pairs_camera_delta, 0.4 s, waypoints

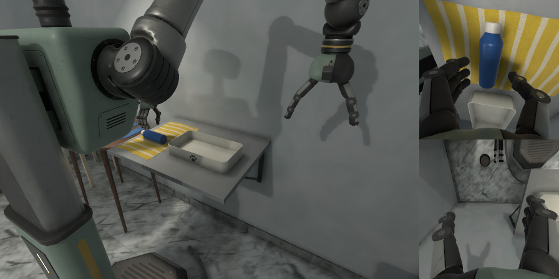R 283 -64 532, 2 89 46, -88 -20 42, 126, tips 0 -75 145, 23 74 147, 0 74 147, -23 74 147. L -318 -86 1132, 4 95 31, 55 -28 79, 71, tips 0 45 144, 23 -43 146, 0 -44 146, -23 -44 146. Base. Camera 1338, -2 -89 -46

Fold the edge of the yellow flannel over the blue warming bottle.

R: position x=+0 y=+0 z=+0 rotation rx=-0.1 ry=+0.0 rz=+0.0 | L: position x=+0 y=-7 z=-2 rotation rx=-0.1 ry=+0.0 rz=+0.1 grip=+1 thumb thumb_x=+0 thumb_y=+1 thumb_z=+0 index index_x=+0 index_y=+0 index_z=+0 middle middle_x=+0 middle_y=-1 middle_z=+0 ring ring_x=+0 ring_y=+0 ring_z=+0 | base forward=+0 left=+0 turn_left=+0.0
